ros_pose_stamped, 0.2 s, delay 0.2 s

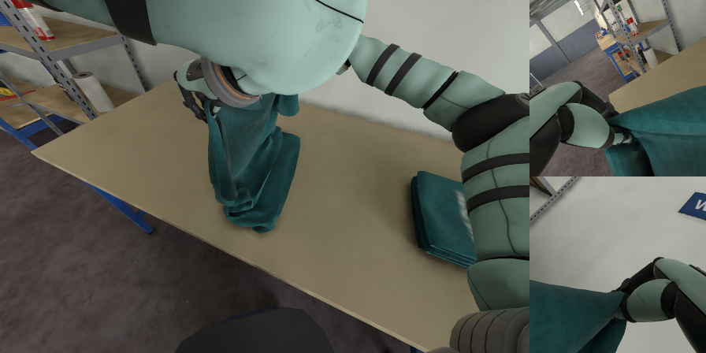R 779 -220 311, 69 19 -70, 70 9 71, 0, tips 13 36 105, 19 44 106, 3 39 106. L 468 8 314, 39 4 -92, -51 -83 -25, 0, tips 13 -37 105, 19 -43 106, 3 -38 105. Base. Head -12 38. Camera 194 -20 476, 61 -16 -77, -20 -98 5
right_pose: {position: {x: 0.7791, y: -0.2201, z: 0.3109}, orientation: {x: 0.593, y: 0.705, z: 0.321, w: 0.219}}
right_gripper: {position: 0.0000}
right_thumb: {thumb_x: 0.0132, thumb_y: 0.0364, thumb_z: 0.1053}
right_index: {index_x: 0.0190, index_y: 0.0442, index_z: 0.1061}
right_middle: {middle_x: 0.0031, middle_y: 0.0395, middle_z: 0.1057}
left_pose: {position: {x: 0.4675, y: 0.0083, z: 0.3143}, orientation: {x: -0.938, y: 0.285, z: -0.184, w: 0.076}}
left_gripper: {position: 0.0000}
left_thumb: {thumb_x: 0.0127, thumb_y: -0.0367, thumb_z: 0.1049}
left_index: {index_x: 0.0191, index_y: -0.0430, index_z: 0.1058}
left_middle: {middle_x: 0.0031, middle_y: -0.0380, middle_z: 0.1053}
base: {forward: 0.0000, left: 0.0000, turn_left: 0.000}
head: {pan: -0.210, tilt: 0.663}

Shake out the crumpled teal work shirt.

right_pose: {position: {x: 0.7766, y: -0.2200, z: 0.3105}, orientation: {x: 0.592, y: 0.706, z: 0.321, w: 0.220}}
right_thumb: {thumb_x: 0.0179, thumb_y: 0.0748, thumb_z: 0.0824}
right_index: {index_x: 0.0142, index_y: 0.0165, index_z: 0.0909}
right_middle: {middle_x: 0.0051, middle_y: 0.0274, middle_z: 0.0980}
left_pose: {position: {x: 0.4655, y: 0.0087, z: 0.3127}, orientation: {x: -0.937, y: 0.285, z: -0.186, w: 0.077}}
left_gripper: {position: 0.0005}
left_thumb: {thumb_x: 0.0181, thumb_y: -0.0722, thumb_z: 0.0829}
left_index: {index_x: 0.0137, index_y: -0.0165, index_z: 0.0900}
left_middle: {middle_x: 0.0049, middle_y: -0.0255, middle_z: 0.0978}
